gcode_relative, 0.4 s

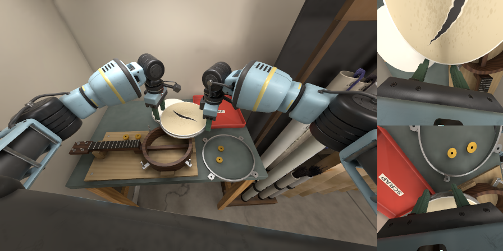R 549 -25 90, 0 -1 -100, -99 15 0, 53. L 580 199 91, 0 1 -100, -99 14 0, 52. Base. Camera 164 11 501, 65 9 -75, 14 -99 0

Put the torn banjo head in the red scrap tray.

T1 G91 G1 X0.0 Y0.0 Z0.0 A0.0 B0.0 C0.0 S52.7
T2 G91 G1 X0.0 Y0.0 Z0.0 A0.0 B0.0 C0.0 S52.0
M100 (base) 1.7 3.7 -0.6
